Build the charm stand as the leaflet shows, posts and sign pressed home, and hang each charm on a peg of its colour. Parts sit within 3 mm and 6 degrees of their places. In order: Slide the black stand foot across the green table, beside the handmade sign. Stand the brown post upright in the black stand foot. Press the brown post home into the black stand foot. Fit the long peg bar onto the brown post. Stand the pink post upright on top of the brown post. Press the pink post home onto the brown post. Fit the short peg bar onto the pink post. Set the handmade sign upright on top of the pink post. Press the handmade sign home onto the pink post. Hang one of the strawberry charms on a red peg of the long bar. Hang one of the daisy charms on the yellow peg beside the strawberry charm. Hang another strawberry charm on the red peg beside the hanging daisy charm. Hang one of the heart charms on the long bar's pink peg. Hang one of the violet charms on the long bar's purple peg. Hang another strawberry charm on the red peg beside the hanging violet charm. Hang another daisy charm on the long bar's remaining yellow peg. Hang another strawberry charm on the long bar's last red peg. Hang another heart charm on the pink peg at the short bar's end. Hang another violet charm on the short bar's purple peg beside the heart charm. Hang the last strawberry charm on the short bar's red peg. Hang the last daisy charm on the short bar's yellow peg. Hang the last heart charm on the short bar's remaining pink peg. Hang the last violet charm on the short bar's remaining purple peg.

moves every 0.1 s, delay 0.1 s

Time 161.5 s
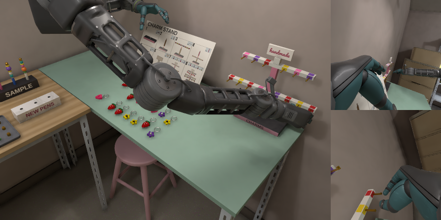C538 R617645426558553562573500432005t515532624i516562626m506544574r490540566e491590382 L484604540517552417407538505096t515512623i521394624m504394625r487393622e373592546

R494500494
hold
hold
hold
hold
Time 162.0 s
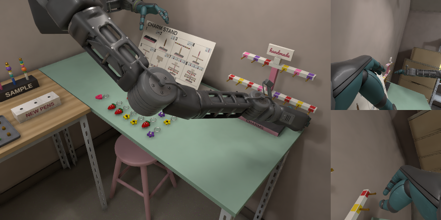C538 R615645424558552562573500432005t515532624i516562626m506544574r490540566e490590380 L484604540517552417407538505096t515512623i521394624m504394625r487393622e373592546

R493489500t500488500i499511500
R485478500
R476466498i500509500
R470460499
R467456500e481481461
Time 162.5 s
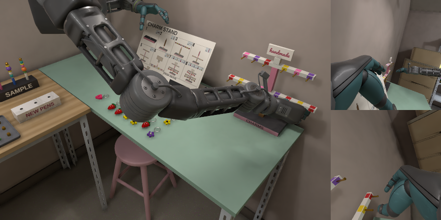C538 R606633423559552562573500431022t514521624i515573626m506544574r490540566e484586367 L484604540517552417407538505096t515512623i521394624m504394625r487393622e373592546

R467456500e483479465
R468455500e483478468
R468455500e483478471
R467455500e483478474
R467455499e484477476
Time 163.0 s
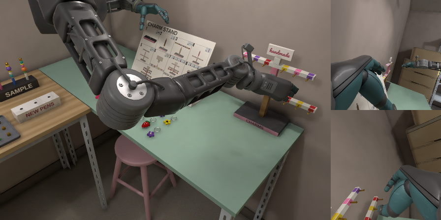C538 R589610423559553562573500431023t514521624i515573626m506544574r490540566e475575352 L484604540517552417407538505096t515512623i521394624m504394625r487393622e373592546

R468455499e484476478
R470457499e486477481
R475463500e488480485
R481474500
R490486500
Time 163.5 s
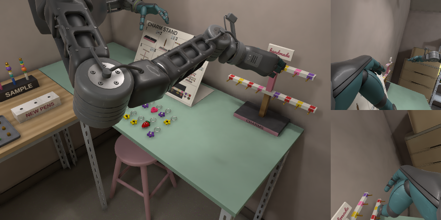C538 R575591423558553562573500431023t514521624i515573626m506544574r490540566e469565343 L484604540517552417407538505096t515512623i521394624m504394625r487393622e373592546

R497495500
R500499501
hold
hold
B500499502
B498498508
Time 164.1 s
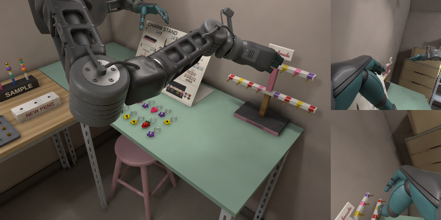C538 R575590423558552562573500432023t514521624i515573626m506544574r490540566e469565342 L484604540517552417407538504096t515512623i521394624m504394625r487393622e373592546

B496496517
B493494527
B491491537
B489489546
B486487554
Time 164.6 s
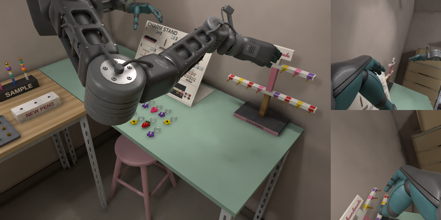C538 R576590435552552568580500439023t514521624i515573626m506544574r490540566e478565344 L473604542526552419407538495096t515512623i521394624m504394625r487393622e362592537

B483487561
B480485567
B478484573
B475484579
B472485583
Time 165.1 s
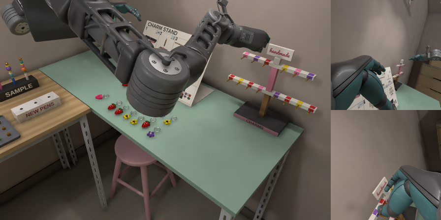C538 R571590463534552578592500460023t514521624i515573626m506544574r490540566e498565352 L446604543544552427411538473096t515512623i521394624m504394625r487393622e340592511

B470486586
B468487587
R500500499500500499500 B467489589
B467491588
B467494587
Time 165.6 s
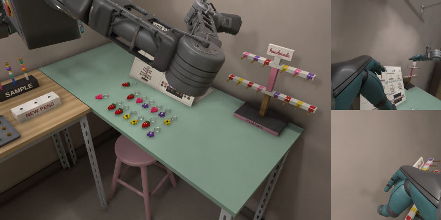C538 R551590499509552585599499490023t514521624i515573626m506544574r490540566e515565371 L408604537564552444424538447096t515512623i521394624m504394625r487393622e316592475

B468496584
B469498581
B471499577
R501499500 B474501572
B477502565
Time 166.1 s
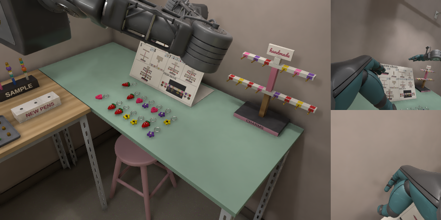C538 R521590528485552584598499518023t514521624i515573626m506544574r490540566e522565395 L373604524577552464441538428096t515512623i521394624m504394625r487393622e302592439

B480503558
B483503550
B486503542
B489503532
B492503523
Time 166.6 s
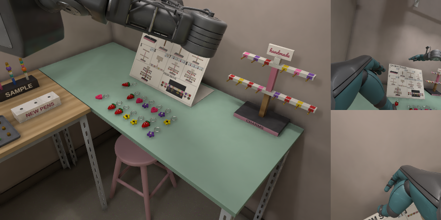C538 R498590542471552580594499534023t514521624i515573626m506544574r490540566e522565411 L353604514582552478454538419096t515512623i521394624m504394625r487393622e297592418

B496502513
hold
hold
hold
hold
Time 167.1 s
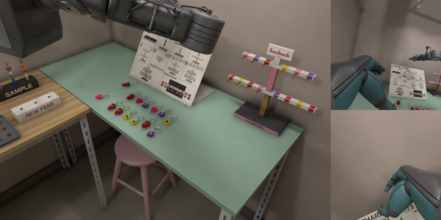C538 R495590544470552580593499536023t514521624i515573626m506544574r490540566e521565414 L350604513583552479456538419096t515512623i521394624m504394625r487393622e296592416

hold
hold
R500501500 L500502500
R500507500e500507500 L500507500e500507500
R500516500e500516500 L500515500e500516500
R500523500e500523500 L500522500e500523500
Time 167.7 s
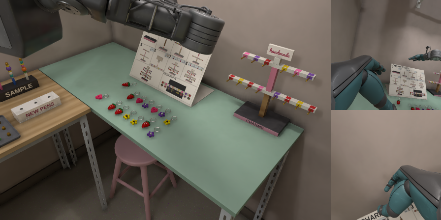C538 R495592544470552580593499536023t514521624i515573626m506544574r490540566e521567414 L350606513583552479456538419096t515512623i521394624m504394625r487393622e296595416

R500522500e500523500 L500522500e500523500
R500518500e500519500 L500518500e500520500
R500510500e500511500 L500510500e500511500
hold
hold
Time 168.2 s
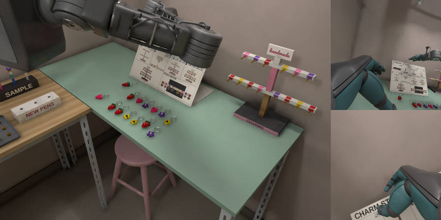C538 R495600544470552580593499536023t514521624i515573626m506544574r490540566e521575414 L350614513583552479456538418096t515512623i521394624m504394625r487393622e296603416

hold
hold
hold
R485500498
R470500496
R453501495
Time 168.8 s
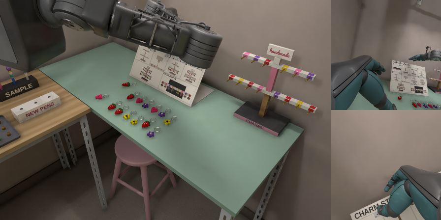C538 R491600544469552580593499536023t514521624i515573626m506544574r490540566e520577415 L350614513583552479456538419096t515512623i521394624m504394625r487393622e296603416

R445501494e491520522
R440500493e488523527
R442500493e485524529
R451500494e485523526
R463500496e487517521
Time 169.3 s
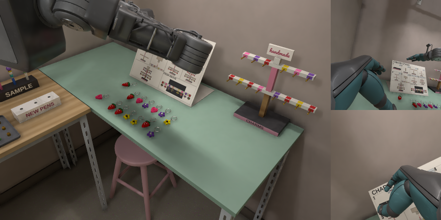C538 R464600540470552580593499536023t514521624i515573626m506544574r490540566e514588427 L350614513583552479456538419096t515512623i521394624m504394625r487393622e296603416

R480500498
hold
hold
hold
hold
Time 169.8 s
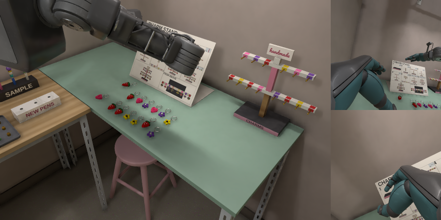C538 R457600540470552580593499536023t514521624i515573626m506544574r490540566e512591431 L350614513583552479456538419096t515512623i521394624m504394625r487393622e296603416

L500499500
R500495500e500495500 L500495500e500495500
R500487500e500487500 L500487500e500487500
R500478500e500479500 L500479500e499479500
R500474500e500477501 L500474500e499476500
R500473500e500476501 L500473500e499477500
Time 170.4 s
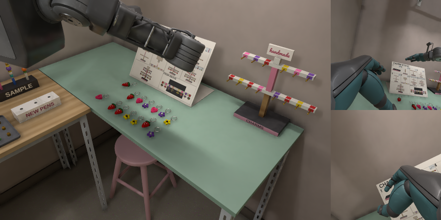C538 R457594540470552580593499536023t514521624i515573626m506544574r490540566e512584431 L350608513583552479456538418096t515512623i521394624m504394625r487393622e296596416

R500476500e500477501 L500476500e500478500
R500483500e500479499 L500483500e501479500
R500492500e499487498 L500492500e501486500
hold
hold
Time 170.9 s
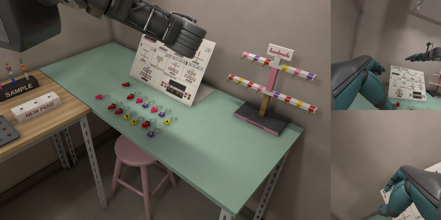C538 R457585540470552580593499536023t514521624i515573626m506544574r490540566e512576430 L350599513583552479456538419096t515512623i521394624m504394625r487393622e296587416

hold
hold
hold
B504498500
B516494500
B530489500
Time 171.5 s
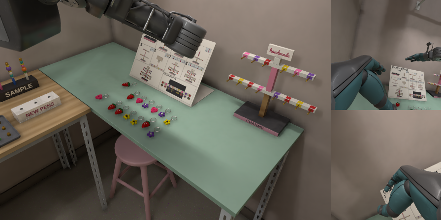C538 R457585540469552580593499536023t514521624i515573626m506544574r490540566e514576432 L350600513583552479456537418096t515512623i521394624m504394625r487393622e298588417

B539487501
B536488501
B523492500
hold
hold
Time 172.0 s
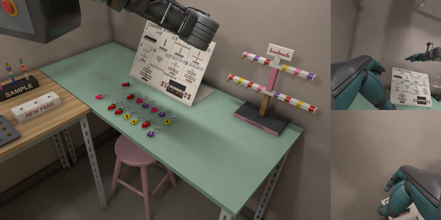C538 R469585552469552580593499536023t514521624i515573626m506544574r490540566e524576443 L362599526583552480456538419096t515512623i521394624m504394625r487393622e308588428

hold
hold
hold
hold
R499500500500499500500
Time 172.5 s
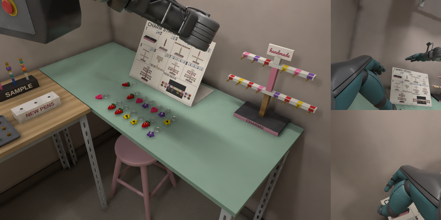C538 R468585551469552580593499536023t514521624i515573626m506544574r490540566e524576442 L361599525583552479456538418096t515512623i521394624m504394625r487393622e308588427

R497501501499495499500
R493502501497491499500
R490504502495486498500
R487504503494483498500
R487505503494481498500
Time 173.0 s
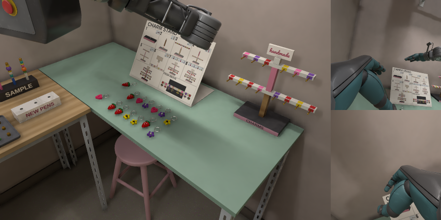C538 R465587552460556572587499549023t514521624i515573626m506544574r490540566e526572441 L361599525583552479456538418096t515512623i521394624m504394625r487393622e308588427

R485505502494480498500
R486505502494480498500e508484500
R486505502495480498500e507483503
R486505502495480498500
R486506501495480497500
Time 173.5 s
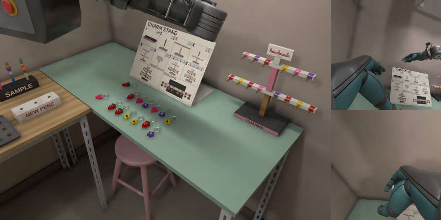C538 R457590552441564549565503576023t514521624i515573626m506544574r490540566e529565442 L361599525583552479456538418096t515512623i521394624m504394625r487393622e308588427

R486505501495480497500
R487505500495480498500
R488505500496479498500
R488505499496479497500
R488506498497479497500
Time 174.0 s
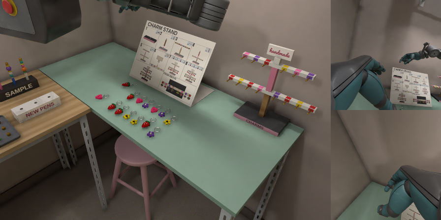C538 R450593551432570521535507593023t514521624i515573626m506544574r490540566e530559447 L361599525583552479456538418096t515512623i521394624m504394625r487393622e308588427

R487506498497480498500
R488506497497480498500
R488505497497479497500
R489506496498479497500
R489506495499479498500e494499516
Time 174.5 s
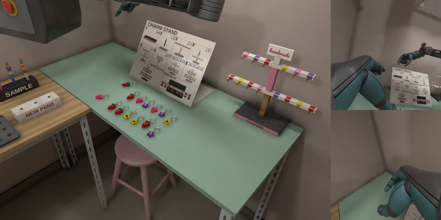C538 R444596549433574492501511599023t514521624i515573626m506544574r490540566e528557454 L361599525583552479456538418096t515512623i521394624m504394625r487393622e308588427

R490506494499479498500
R490506494499479498500
R491507493500479499500
R491507492500479499500
R492507492501479499500
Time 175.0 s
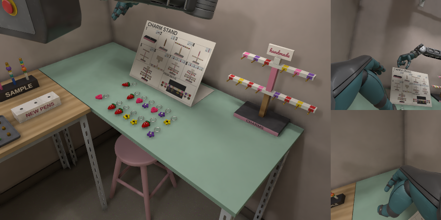C538 R439599545442575469466513593023t514521624i515573626m506544574r490540566e524559462 L361599525583552479456538418096t515512623i521394624m504394625r487393622e308587427

R492507492501479499500
R493508490501479499500
R493507489502479499500
R494507489502479499500
R494508489502479500500e490503513
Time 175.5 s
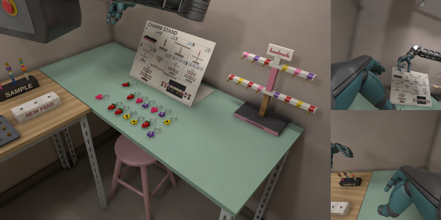C538 R436603539458577452435512575023t514521624i515573626m506544574r490540566e519563469 L361599525583552479456538418096t515512623i521394624m504394625r487393622e308587427

R495508488503480500500e491502512
R496508487503480500500e491503511
R497508486503480501500e491504510
R496509486503479501500
R497509485504479501500
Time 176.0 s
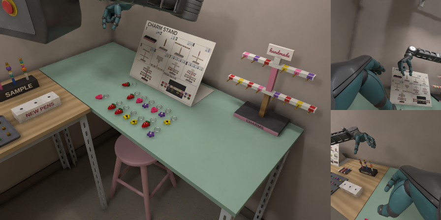C538 R435607532476579444413508548023t514521624i515573626m506544574r490540566e514564474 L361599525583552479456538418096t515512623i521394624m504394625r487393622e308588427

R498509484504480501500
R500510483504480502500
R500510483504480502500
R500510483504480503500
R501510482504480503500
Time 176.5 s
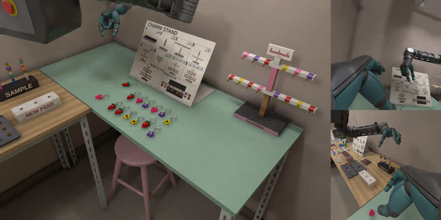C538 R435612524494583445401503515023t514521624i515573626m506544574r490540566e511567476 L361599525583552479456538418096t515512623i521394624m504394625r487393622e308588427

R502511481504480503500e497502502
R503511480504480503500
R504511480505480503500
R505512479505480504500
R506513478505480504500
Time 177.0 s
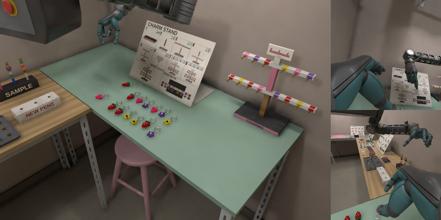C538 R437618515507587452402497480023t514521624i515573626m506544574r490540566e510569476 L361599525583552479456538418096t515512623i521394624m504394625r487393622e308588427

R506513478504481504500
R507513477504480505500
R508513477504480505500
R509514476505480505500e505501492
R510515476505481505500
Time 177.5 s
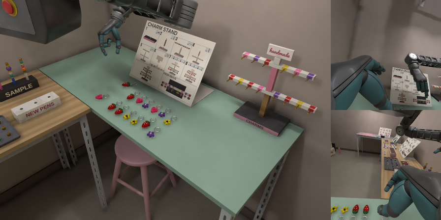C538 R441624504515592463415492447023t514521624i515573626m506544574r490540566e512571472 L361599525583552479456538418096t515512623i521394624m504394625r487393622e308588427

R511516476504481505500
R511516475504481505500
R512517474504481505500
R513517474504480505500
R515518473504480506500
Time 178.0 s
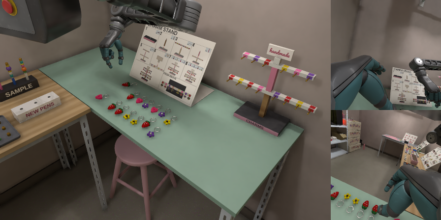C538 R446633491516596475439490422023t514521624i515573626m506544574r490540566e515573466 L361599525583552479456538418096t515512623i521394624m504394625r487393622e308587427

R515518473504480506500
R517520472503481506500
R517520472503481505500
R518521472503481505500e510497484
R519522471503480505500
